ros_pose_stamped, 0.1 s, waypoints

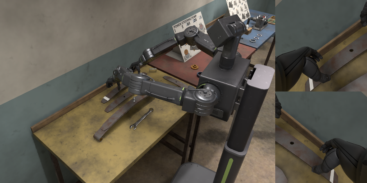R 665 -172 60, 1 10 -99, 99 -14 0, 54, tips 13 7 105, 18 73 106, 3 73 105, -11 74 103, -23 75 92. L 692 24 59, -1 -11 -99, -99 14 0, 54, tips 13 -6 105, 18 -73 106, 3 -73 105, -11 -73 102, -23 -75 92. Base. Camera -122 1065 1038, 42 -67 -61, -85 -53 1
right_pose: {position: {x: 0.6654, y: -0.1725, z: 0.0596}, orientation: {x: -0.753, y: -0.656, z: -0.040, w: 0.035}}
right_gripper: {position: 0.0537}
right_thumb: {thumb_x: 0.0125, thumb_y: 0.0065, thumb_z: 0.1048}
right_index: {index_x: 0.0177, index_y: 0.0726, index_z: 0.1056}
right_middle: {middle_x: 0.0031, middle_y: 0.0729, middle_z: 0.1054}
right_ring: {ring_x: -0.0108, ring_y: 0.0736, ring_z: 0.1026}
right_little: {little_x: -0.0230, little_y: 0.0751, little_z: 0.0917}
left_pose: {position: {x: 0.6918, y: 0.0244, z: 0.0590}, orientation: {x: 0.656, y: -0.753, z: 0.036, w: 0.040}}
left_gripper: {position: 0.0540}
left_thumb: {thumb_x: 0.0127, thumb_y: -0.0061, thumb_z: 0.1048}
left_index: {index_x: 0.0175, index_y: -0.0726, index_z: 0.1056}
left_middle: {middle_x: 0.0032, middle_y: -0.0728, middle_z: 0.1051}
left_ring: {ring_x: -0.0109, ring_y: -0.0729, ring_z: 0.1023}
left_little: {little_x: -0.0232, little_y: -0.0750, little_z: 0.0917}
base: {forward: 0.0000, left: 0.0000, turn_left: 0.000}

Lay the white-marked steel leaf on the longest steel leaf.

right_pose: {position: {x: 0.6648, y: -0.1752, z: 0.0356}, orientation: {x: -0.753, y: -0.656, z: -0.040, w: 0.035}}
right_gripper: {position: 0.0536}
right_thumb: {thumb_x: 0.0126, thumb_y: 0.0062, thumb_z: 0.1049}
right_index: {index_x: 0.0176, index_y: 0.0731, index_z: 0.1056}
right_middle: {middle_x: 0.0031, middle_y: 0.0725, middle_z: 0.1047}
right_ring: {ring_x: -0.0109, ring_y: 0.0725, ring_z: 0.1026}
right_little: {little_x: -0.0229, little_y: 0.0751, little_z: 0.0917}
left_pose: {position: {x: 0.6912, y: 0.0216, z: 0.0350}, orientation: {x: 0.656, y: -0.753, z: 0.036, w: 0.040}}
left_gripper: {position: 0.0543}
left_thumb: {thumb_x: 0.0128, thumb_y: -0.0058, thumb_z: 0.1048}
left_index: {index_x: 0.0175, index_y: -0.0717, index_z: 0.1056}
left_middle: {middle_x: 0.0032, middle_y: -0.0713, middle_z: 0.1051}
left_ring: {ring_x: -0.0109, ring_y: -0.0713, ring_z: 0.1023}
left_little: {little_x: -0.0232, little_y: -0.0735, little_z: 0.0917}
base: {forward: 0.0007, left: -0.0005, turn_left: 0.000}
